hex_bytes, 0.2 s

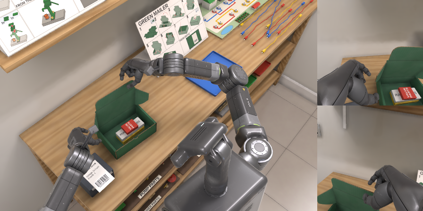R -109 916 786, -51 84 -16, -64 -25 73, 14, tips 15 26 124, 16 67 125, 6 43 73, -10 40 66, -21 39 59. L -232 1021 604, 38 77 51, 80 0 -60, 33, tips 15 -14 124, 15 -81 126, 7 -44 74, -10 -40 66, -21 -39 60. Base. Camera 2018, 1 81 59, 100 -2 0

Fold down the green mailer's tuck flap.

7F07DC8CC800800800ECB7F680480C7F77F680A8097FF8158017FC8117FF7F680880A807803800800800A75800800800800800800800800800800800800800800800800800800
